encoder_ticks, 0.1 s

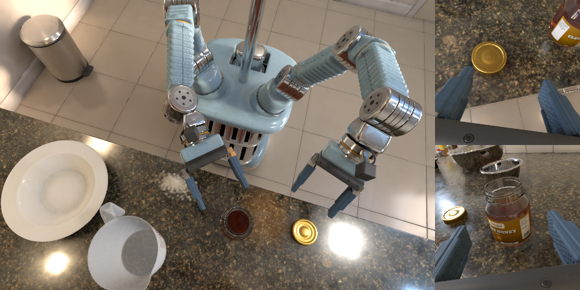R joints -55 25 -37 81 67 25 106, 635 73 976, 70 68 -21, 70 -72 0, 94. L joints -5 9 3 62 -8 69 161, 585 266 979, 65 -23 -73, -34 -94 -1, 80. Torso joints 247. Camera 759 81 1533, -38 -9 -92, -29 96 3
1426,2331,1626,2967,2807,2336,3249,94,1995,2156,2088,2753,1957,2829,3874,80,247

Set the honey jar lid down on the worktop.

1360,2293,1552,2975,2689,2377,3363,94,1992,2084,2092,2833,1969,2786,3880,80,247
